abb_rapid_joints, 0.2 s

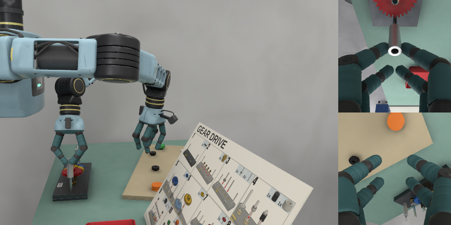R joints 93 29 -102 95 -81 76 25, 452 -60 152, -10 10 -99, -77 -64 1, 33, tips 19 -25 132, 19 25 131, -19 25 131, -19 -24 131. L joints 102 1 -112 126 -103 51 127, 208 -95 128, -2 -28 -96, 100 -5 -1, 13, tips 19 14 131, 19 -14 131, -19 -9 129, -19 9 129. Torso joints 731. Base. Camera 275 -947 424, 26 95 -17, 97 -26 3
T_ROB_R: MoveAbsJ [92.9,28.8,-101.8,95.4,-80.9,76.3,25.0], vmax, fine, tool0;
T_ROB_R: g_MoveTo 33.3;
T_ROB_R: Set_thumb [18.8,-24.9,131.7];
T_ROB_R: Set_index [18.6,24.7,131.4];
T_ROB_R: Set_middle [-18.6,24.8,131.2];
T_ROB_R: Set_ring [-18.6,-24.5,131.3];
T_ROB_L: MoveAbsJ [102.4,0.6,-111.8,126.5,-103.3,51.5,127.0], vmax, fine, tool0;
T_ROB_L: g_MoveTo 12.7;
T_ROB_L: Set_thumb [18.6,14.5,131.1];
T_ROB_L: Set_index [18.6,-14.4,131.1];
T_ROB_L: Set_middle [-18.6,-8.8,129.2];
T_ROB_L: Set_ring [-18.6,9.3,129.2];
Set_torso [731.0];
Set_base [0.0,0.0,0.0];

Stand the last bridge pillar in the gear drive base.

T_ROB_R: MoveAbsJ [92.9,23.2,-103.3,86.8,-83.1,74.5,45.0], vmax, fine, tool0;
T_ROB_R: g_MoveTo 33.5;
T_ROB_R: Set_thumb [18.8,-24.9,131.6];
T_ROB_R: Set_index [18.6,24.9,131.3];
T_ROB_R: Set_middle [-18.6,25.0,131.1];
T_ROB_R: Set_ring [-18.6,-24.6,131.3];
T_ROB_L: MoveAbsJ [99.4,-1.0,-115.8,124.8,-108.8,49.8,129.1], vmax, fine, tool0;
T_ROB_L: g_MoveTo 0.0;
T_ROB_L: Set_thumb [18.6,9.8,130.0];
T_ROB_L: Set_index [18.6,-7.9,129.2];
T_ROB_L: Set_middle [-18.6,-7.5,128.8];
T_ROB_L: Set_ring [-18.6,9.3,130.2];
Set_torso [733.3];
